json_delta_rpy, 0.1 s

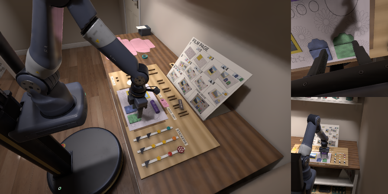R 417 -144 58, -9 0 -100, 8 -100 -1, 55. Base. Camera 307 -550 594, 25 65 -72, 94 -35 1

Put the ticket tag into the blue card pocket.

{"arm": {"position": {"x": 10.2, "y": 21.6, "z": 2.7}, "rotation": {"roll": 0.4, "pitch": -0.5, "yaw": 8.8}}}
